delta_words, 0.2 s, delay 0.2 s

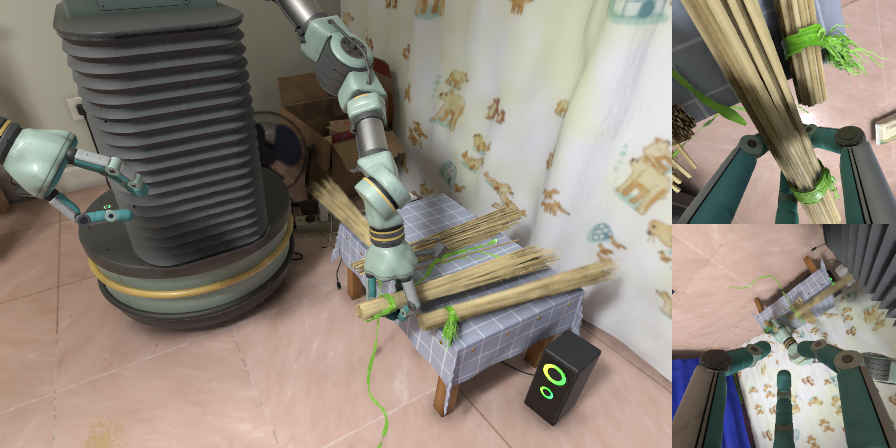R -304 305 533, 73 64 24, 37 -67 65, 36, tips 0 -26 147, 22 13 147, -22 13 147. L 104 578 564, 13 97 -19, 54 -24 -81, 4, tips 0 17 141, 0 4 145, -9 2 142. Camera 834, -1 56 83, 100 2 0

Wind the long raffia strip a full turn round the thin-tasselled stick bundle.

R right 0 open 1t500500500i500500500m500500500 L left 7 down 3 near 6 ccw 3 open 16t500490495i472510476m524506485
